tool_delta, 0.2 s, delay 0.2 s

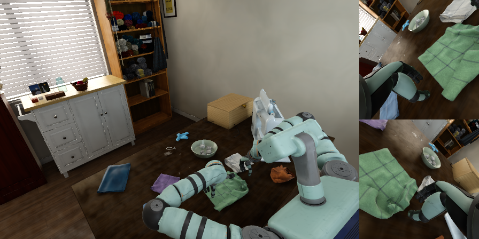R 286 754 781, 8 98 -16, -37 18 91, 32, tips 13 17 104, 18 62 105, 3 62 105. L 81 758 665, 7 98 -16, 41 -18 -89, 30, tips 13 -18 104, 17 -61 105, 3 -61 105. Base. Camera 845, -4 47 88, 100 8 0

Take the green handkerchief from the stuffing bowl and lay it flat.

R515498509496500500506t500497500i500503500m500503500 L500500500500500500501t500500500i500500500m500500500 B500500500
